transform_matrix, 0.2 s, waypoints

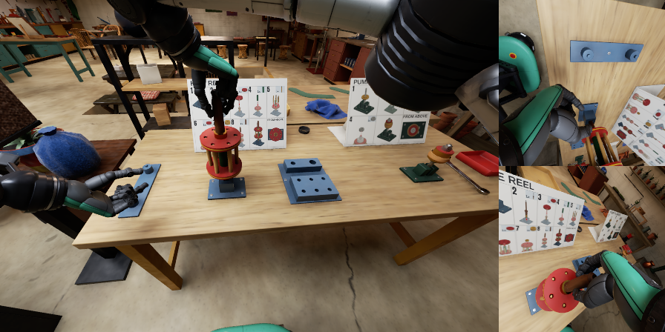R 556 34 1078, 0 0 -100, 63 -78 0, 22, tips 15 28 124, 24 65 125, 6 66 126, -10 43 56, -22 42 51. L 478 240 933, 68 -72 -14, 9 -11 99, 18, tips 15 -24 125, 15 -70 126, 6 -43 74, -10 -40 66, -22 -39 59. Base. Head -5 32. Camera 169 -7 1248, 73 -7 -68, -9 -100 2
right matrix: 0.779 0.627 -0.002 0.556 0.627 -0.779 0.000 0.034 -0.002 -0.002 -1.000 1.078; gripper: 0.022; thumb: 0.015 0.028 0.124; index: 0.024 0.065 0.125; middle: 0.006 0.066 0.126; ring: -0.010 0.043 0.056; little: -0.022 0.042 0.051
left matrix: 0.731 0.090 0.677 0.478 0.683 -0.105 -0.723 0.240 0.007 0.990 -0.138 0.933; gripper: 0.018; thumb: 0.015 -0.024 0.125; index: 0.015 -0.070 0.126; middle: 0.006 -0.043 0.074; ring: -0.010 -0.040 0.066; little: -0.022 -0.039 0.059
base: 0.000 0.000 0.000
head: -0.087 0.560

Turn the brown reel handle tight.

right matrix: 0.381 0.924 -0.003 0.557 0.924 -0.381 -0.001 0.033 -0.002 -0.002 -1.000 1.078; gripper: 0.028; thumb: 0.015 0.026 0.124; index: 0.024 0.068 0.125; middle: 0.006 0.069 0.126; little: -0.021 0.041 0.052
left matrix: 0.731 0.090 0.677 0.479 0.682 -0.106 -0.723 0.240 0.007 0.990 -0.139 0.933; index: 0.015 -0.071 0.126; little: -0.021 -0.039 0.059
head: -0.084 0.558
